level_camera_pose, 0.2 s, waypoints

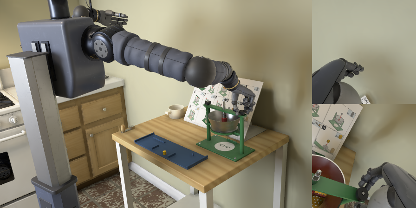R 322 486 1215, -1 100 -1, 92 1 39, 31, tips 14 24 124, 24 70 125, 6 70 125, -10 41 59, -22 41 53. L -166 82 1612, 98 19 0, 3 -16 -99, 96, tips 15 12 123, 21 -106 124, 4 -106 125, -13 -107 122, -28 -104 102. Base. Camera 693, -3 33 94, 100 8 0
R581622554499600499592501539031t500500500i500500500m500500500r500500500l500500500 L459521653598519500503484401096t500500500i500500500m500500500r500500500l500500500 B500500500

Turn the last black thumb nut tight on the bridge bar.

R581621554500600500576500565031t501500500r500500505l501499504
